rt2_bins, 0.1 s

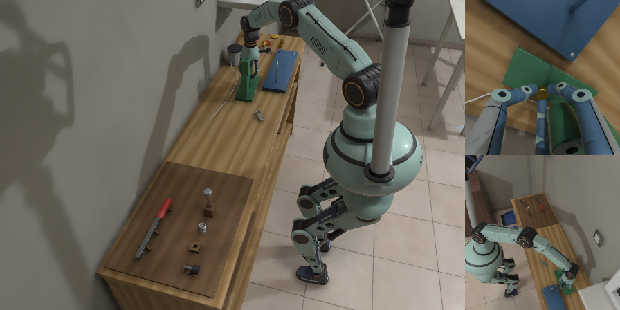R 463 -421 60, 0 7 -100, -5 100 7, 17, tips 0 -17 146, 15 8 145, -14 8 145. Base. Camera 89 1068 1018, 22 -68 -70, -96 -28 -2

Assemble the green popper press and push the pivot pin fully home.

0 128 133 128 132 128 128 251 128 128 128 128 128 128 128 128 128 128 128 128
